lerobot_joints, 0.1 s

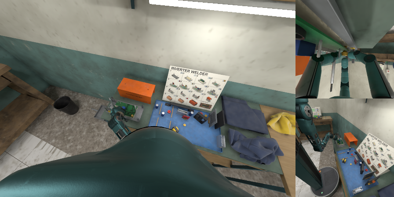R joints -54 -1 104 -35 -67 -51, 390 359 46, 40 73 -56, -68 64 34, 12, tips 0 -19 151, 16 9 152, -5 3 148. Torso joints 703. Base. Camera 98 13 764, 53 10 -84, 19 -98 0
{"j1.pos": -54.4, "j2.pos": -1.0, "j3.pos": 104.0, "j4.pos": -34.6, "j5.pos": -67.1, "j6.pos": -50.6, "grip.pos": 8, "thumb_x.pos": 0.0, "thumb_y.pos": -18.8, "thumb_z.pos": 150.9, "index_x.pos": 15.8, "index_y.pos": 9.1, "index_z.pos": 151.6, "middle_x.pos": -5.3, "middle_y.pos": 3.1, "middle_z.pos": 147.9, "t1.pos": 702.5, "forward.pos": 0.0, "left.pos": 0.0, "turn_left.pos": 0.0}

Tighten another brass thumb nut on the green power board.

{"j1.pos": -51.1, "j2.pos": -1.6, "j3.pos": 104.5, "j4.pos": -29.6, "j5.pos": -62.0, "j6.pos": -58.3, "grip.pos": 0, "thumb_x.pos": 0.0, "thumb_y.pos": -7.3, "thumb_z.pos": 146.0, "index_x.pos": -0.4, "index_y.pos": 0.0, "index_z.pos": 142.0, "middle_x.pos": 4.7, "middle_y.pos": -2.9, "middle_z.pos": 142.0, "t1.pos": 702.5, "forward.pos": 0.1, "left.pos": 0.0, "turn_left.pos": 0.0}
